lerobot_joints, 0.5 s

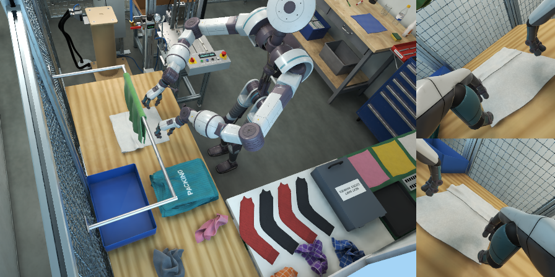R joints 56 44 -73 101 26 -57 58, 693 -147 61, 6 1 -100, 99 14 6, 37, tips 21 29 153, 30 86 155, 6 86 154. L joints 84 39 -111 101 28 -51 86, 687 96 59, 5 -1 -100, -99 13 -5, 36, tips 21 -30 153, 30 -86 155, 5 -87 154. Torso joints 569. Base. Camera 1120 1073 1669, -36 -44 -82, -91 38 19
{"right_j1.pos": 55.5, "right_j2.pos": 44.2, "right_j3.pos": -72.5, "right_j4.pos": 100.6, "right_j5.pos": 26.3, "right_j6.pos": -57.3, "right_j7.pos": 57.8, "right_grip.pos": 31, "right_thumb_x.pos": 21.5, "right_thumb_y.pos": 29.4, "right_thumb_z.pos": 153.2, "right_index_x.pos": 29.6, "right_index_y.pos": 86.4, "right_index_z.pos": 154.6, "right_middle_x.pos": 5.8, "right_middle_y.pos": 86.4, "right_middle_z.pos": 154.4, "left_j1.pos": 83.5, "left_j2.pos": 38.7, "left_j3.pos": -110.9, "left_j4.pos": 100.6, "left_j5.pos": 27.8, "left_j6.pos": -51.1, "left_j7.pos": 85.6, "left_grip.pos": 31, "left_thumb_x.pos": 21.3, "left_thumb_y.pos": -29.7, "left_thumb_z.pos": 153.2, "left_index_x.pos": 29.7, "left_index_y.pos": -86.4, "left_index_z.pos": 154.6, "left_middle_x.pos": 5.3, "left_middle_y.pos": -86.8, "left_middle_z.pos": 154.3, "t1.pos": 568.9, "forward.pos": 0.0, "left.pos": 0.0, "turn_left.pos": 0.0}

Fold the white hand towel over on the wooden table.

{"right_j1.pos": 55.0, "right_j2.pos": 43.8, "right_j3.pos": -72.5, "right_j4.pos": 99.8, "right_j5.pos": 25.7, "right_j6.pos": -56.7, "right_j7.pos": 57.9, "right_grip.pos": 31, "right_thumb_x.pos": 21.5, "right_thumb_y.pos": 29.5, "right_thumb_z.pos": 153.2, "right_index_x.pos": 29.7, "right_index_y.pos": 87.2, "right_index_z.pos": 154.4, "right_middle_x.pos": 5.8, "right_middle_y.pos": 86.4, "right_middle_z.pos": 154.4, "left_j1.pos": 82.8, "left_j2.pos": 38.5, "left_j3.pos": -110.8, "left_j4.pos": 99.9, "left_j5.pos": 27.2, "left_j6.pos": -50.7, "left_j7.pos": 85.8, "left_grip.pos": 31, "left_thumb_x.pos": 21.4, "left_thumb_y.pos": -28.8, "left_thumb_z.pos": 153.5, "left_index_x.pos": 29.7, "left_index_y.pos": -87.2, "left_index_z.pos": 154.5, "left_middle_x.pos": 5.3, "left_middle_y.pos": -86.8, "left_middle_z.pos": 154.2, "t1.pos": 568.8, "forward.pos": 0.0, "left.pos": 0.0, "turn_left.pos": 0.0}
